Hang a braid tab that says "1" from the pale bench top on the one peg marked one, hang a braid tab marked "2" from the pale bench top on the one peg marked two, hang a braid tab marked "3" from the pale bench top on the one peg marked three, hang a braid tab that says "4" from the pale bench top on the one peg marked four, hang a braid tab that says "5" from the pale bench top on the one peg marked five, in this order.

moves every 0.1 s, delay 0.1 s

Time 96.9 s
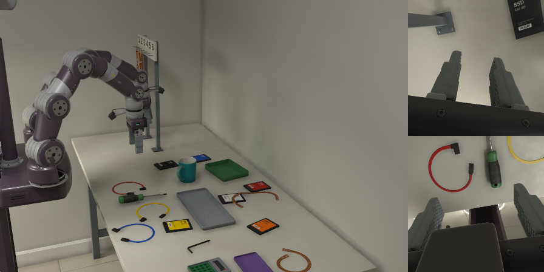C520 R436678694501600500536500407094e395586652 L439684793517598513501513401038e380599748

B537493440
L500499499 B542493432
B545492427
B546491424
B546491425
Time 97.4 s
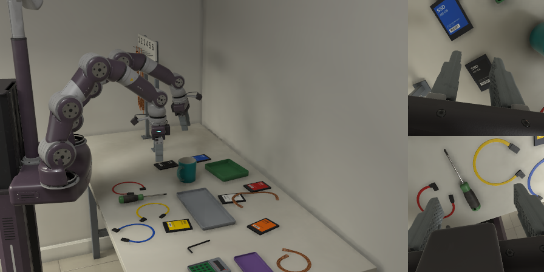C520 R462679674501600500513500401094e411586642 L487685769519598509478513403038e418599738

B545491427
B541492434
B536493441
B529495451
B522496463
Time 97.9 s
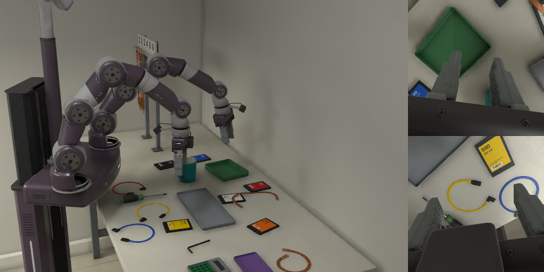C520 R484679641501600500486500401094e427585624 L535685726520598503452513413038e462599714

B514498477
B506499490
hold
hold
hold
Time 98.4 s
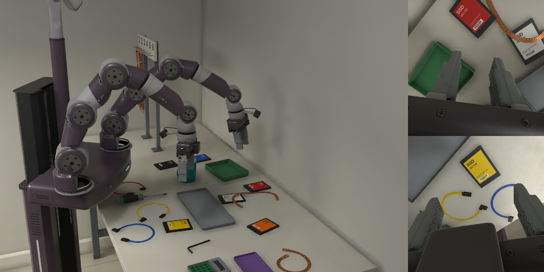C520 R487679634501600500480500402094e429585621 L543684716520598502447513416038e467599710

hold
hold
hold
hold
L498501494500501501500
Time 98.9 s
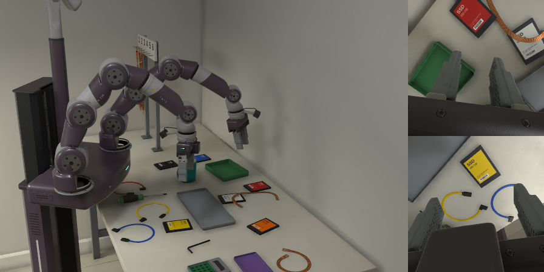C520 R487679634501600500480500402094e429586621 L543684716520598502448513416038e468599710

L498505487500503502500
L497511477500505502500
L495516467500507503500
L493521456500509505500
L492526449500511506500
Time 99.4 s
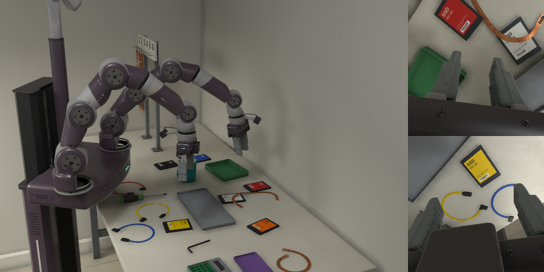C520 R487679634501600500480500402094e429586621 L541690704516599501440510421038e471603703

L492532445500512506500
L493537447500512505500
L494544456500510506500
L494549466500507506500
L495546479500504504500
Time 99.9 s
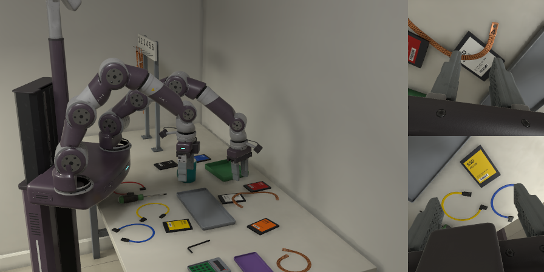C520 R487679634501600500480500402094e429586621 L538708680505600500425504433038e477614692

L497540489500502503500
L499528496
L499517499
L499507500
L499502500
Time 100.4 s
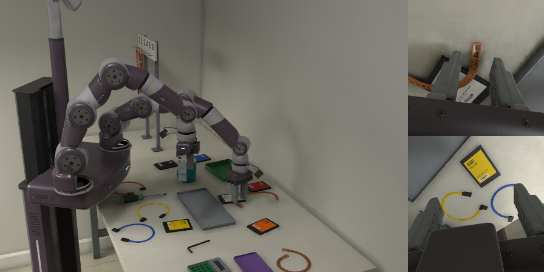C520 R487679634501600500480500402094e429586621 L537727674499600500423500437038e483628687

hold
hold
L499500500500500500483
L499502500500498500500
L499503501500497500500
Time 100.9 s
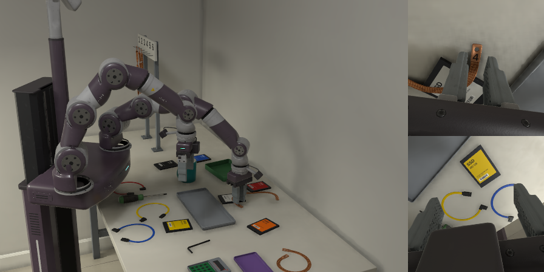C520 R487679634501600500480500402094e429586621 L537728674500600500423500436021e483628687

L499503501500497499500
L499503501500497499500
L499503500500497500500
L499504500500498500500
L499504500
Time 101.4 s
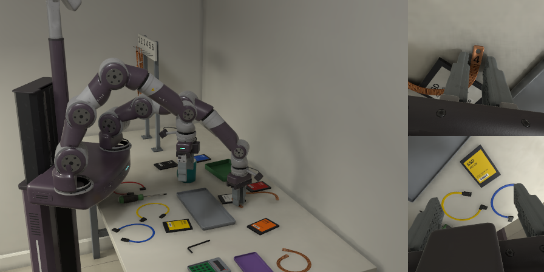C520 R487679634501600500480500402094e429586621 L537730674500600500427500432021e484630688

L499504500
L499504500
L499505500
L499505500
L499499500
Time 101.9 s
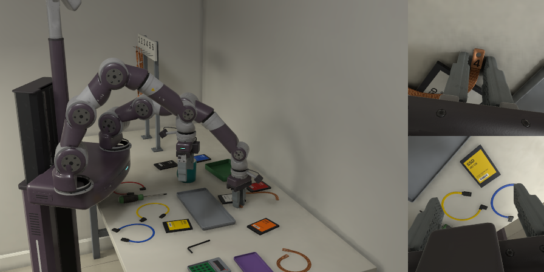C520 R487678634501600500480500402094e429586621 L537732674500600500427500432021e484631687

hold
hold
hold
hold
hold
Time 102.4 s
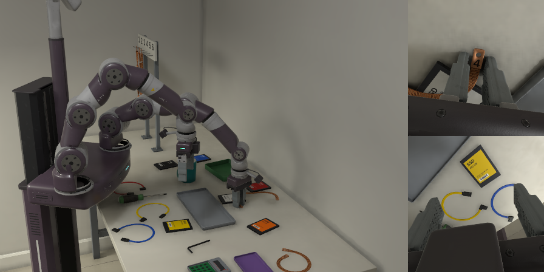C520 R487679634501600500480500402094e429586621 L537732674500600500427500432021e484631688

hold
hold
hold
L499499500500500500479
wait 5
L499492500
L498484500
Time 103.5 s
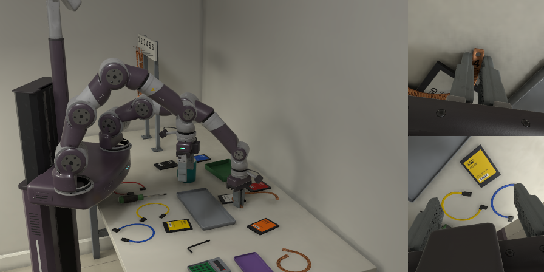C520 R487679634501600500480500402094e429586621 L537732674500600500427500432012e484631688

L497474500499500499500
L496464500498499498500
L496452500495498497500
L495442499492498497500
L495436498488498496500
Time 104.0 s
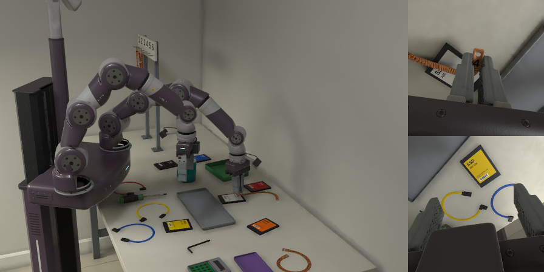C520 R487679634501600500480500402094e429586621 L536714674505600494428499430012e479618690

L495434498486497495500
L496433499485497494500
L498433502485496493500
L500433509484495491500
L502434516485495489500
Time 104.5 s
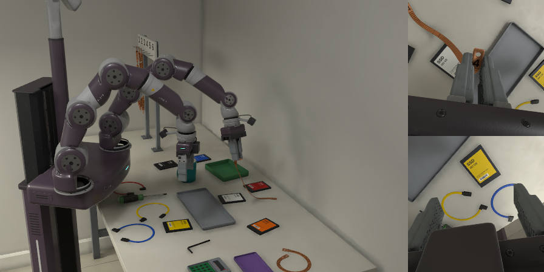C520 R487679634501600500480500402094e429586621 L534679675518594470432490427012e464596698

L504438524486493488500
L507442532487491487500
L510449541488490487500
L512454548488489487500
L514461553489488487500
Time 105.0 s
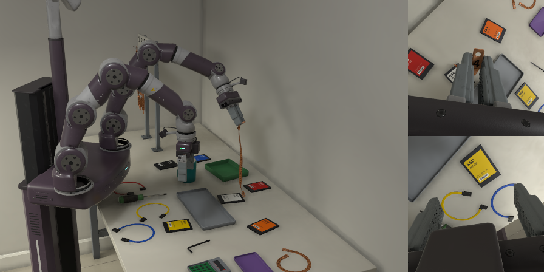C520 R487679634501600500480500402094e429586621 L538649691544577453441486421012e448585709

L515467556491487486500
L516471558492487486500
L516473559493487486500
L515474559494488485500
L514475556496489486500
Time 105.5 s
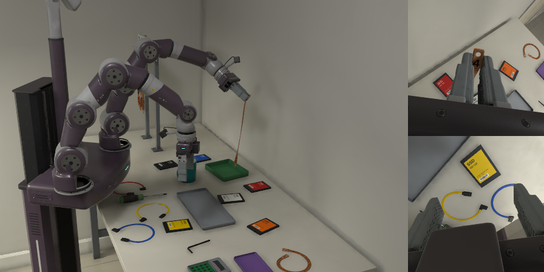C520 R487679634501600500480500402094e429586621 L547632722571554456456485411012e444584719

L512479548499491489500
L509483538501493491500
L506488526501495494500
L503492516501497497500
L501496507501498499500
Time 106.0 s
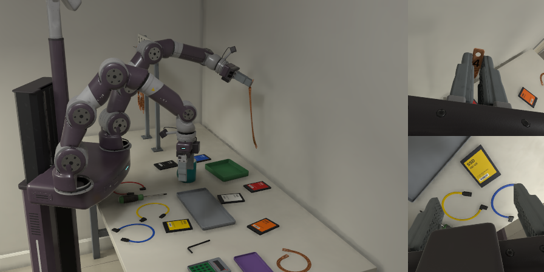C520 R487679634501600500480500402094e429586621 L553623744584541465466489407012e446587727

L500498502501499499500
hold
hold
hold
hold
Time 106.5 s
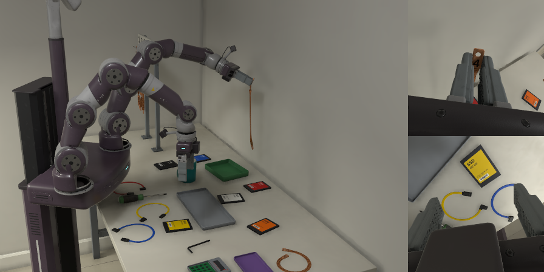C520 R487679634501600500480500402094e429586621 L553623745585541466467491406012e446588728

L498499498
hold
L498498498
hold
hold
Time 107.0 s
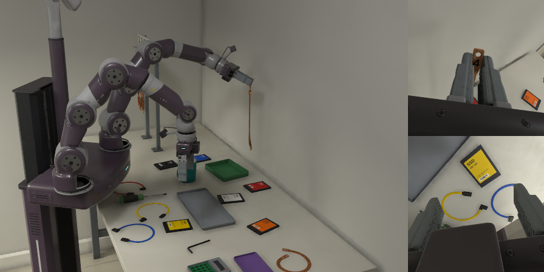C520 R487679634501600500480500402094e429586621 L553623745585541466467491406012e446587728

hold
hold
hold
hold
B499500500
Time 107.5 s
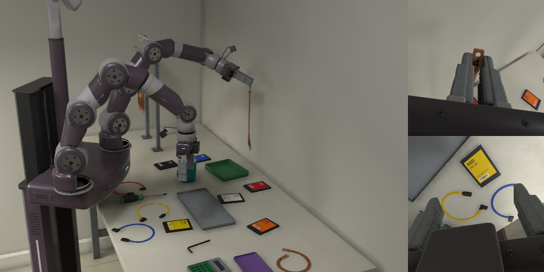C520 R487679634501600500480500402094e429586621 L553623745585541466467491406012e446587728

B493499503
B481497508
B469495513
B458493517
B449492521
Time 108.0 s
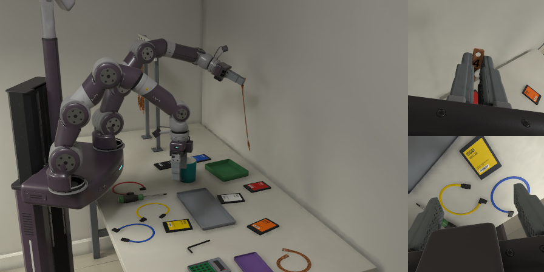C520 R476679638501600500483500401094e418585623 L538623751586541469470491405012e431587730

B441490524
B437489526
B437489526
B438490526
B443491524
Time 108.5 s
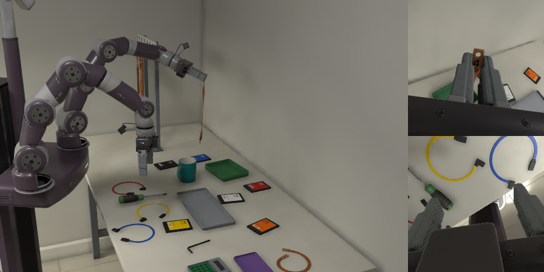C520 R447678646501600500492500400094e394586626 L499623764588541476478491403012e399587734

B449491521
B458493517
B468495513
B482497508
hold
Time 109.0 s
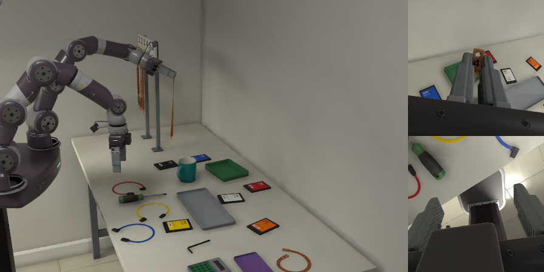C520 R424678651501600500498500400094e372586627 L468622771590540482485491402012e369587735

hold
hold
hold
hold
hold
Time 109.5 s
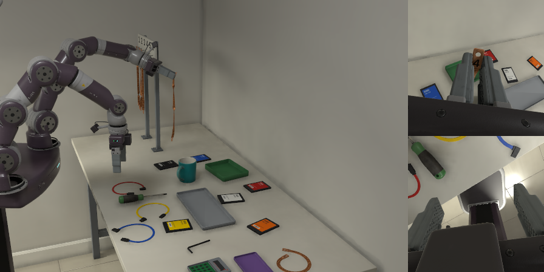C520 R425679651501600500499500400094e370586627 L469623772590541482485491402012e367588735

hold
hold
hold
hold
hold
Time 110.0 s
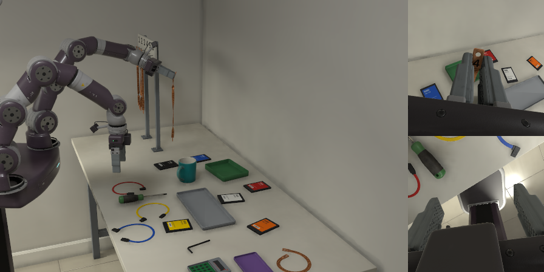C520 R425679651501600500499500400094e370586627 L469623772590541482485491402012e367587735

hold
hold
hold
hold
hold
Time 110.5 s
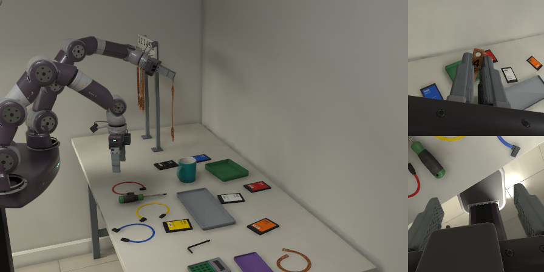C520 R425679651501600500499500400094e370586627 L469623772590541482485491402012e367587735

hold
hold
hold
hold
hold
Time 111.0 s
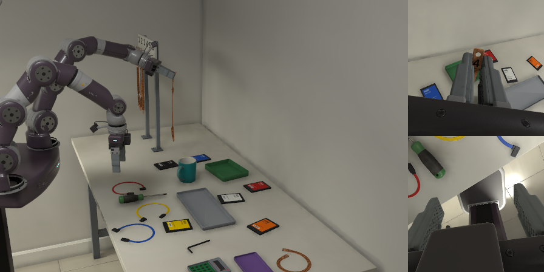C520 R425679651501600500499500400094e370586627 L469623772590541482485491402012e367587735

hold
L493497502500499500500
L486496506500497500500
L475495511499495501500
L465494516499493501500
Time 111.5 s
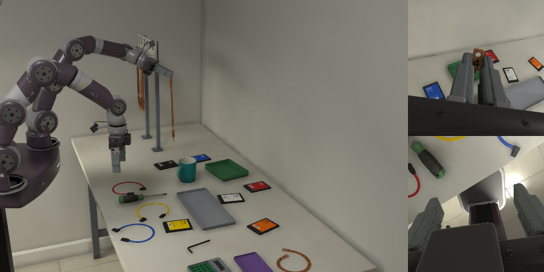C520 R425679651501600500499500400094e370586627 L465622774590541485488490401012e365586735

L455492522499490501500
L447491527499488502500
L442490530499486502500
L440490531500485501500
L440490531501484500500
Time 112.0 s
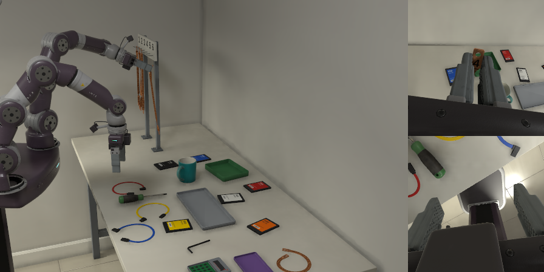C520 R425679651501600500499500400094e370586627 L439618788591542504509488401012e351581729

L439489532501483500500
L439489532501483500500
L438490532502483500500
L438489533502483500500
L441489534502483500500
